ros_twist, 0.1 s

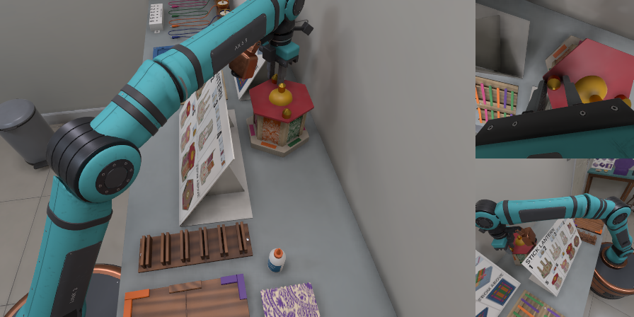R 339 866 164, 0 0 -100, 87 -50 0, 32. Base. Camera 523 168 700, -25 56 -79, 92 39 -2

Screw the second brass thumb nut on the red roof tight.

twist: {linear: {x: 0.001, y: 0.001, z: 0.005}, angular: {x: 0.00, y: 0.01, z: -0.46}}
gripper: {position: 0.032}
cmd_vel: {linear: {x: 0.000, y: 0.000}, angular: {z: 0.00}}
